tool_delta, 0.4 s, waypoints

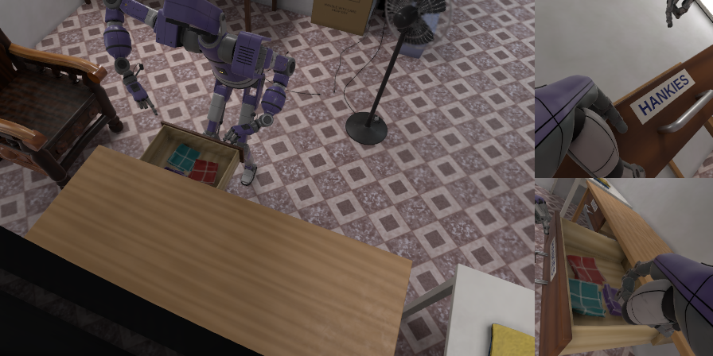R -558 1313 1178, 15 97 -21, 55 -26 -79, 0, tips 33 78 94, 29 110 121, 6 41 64, -10 38 59. L -180 1458 1094, -63 68 -38, 58 74 35, 29, tips 15 -13 125, 15 -71 125, 6 -43 74, -10 -40 66. Base. Camera 2184, 1 86 52, 100 -1 0

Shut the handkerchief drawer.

R500500500i500500500m500500500r500500500 L501509519500499499489t500492500i500508500m500500500r500500500 B500500500
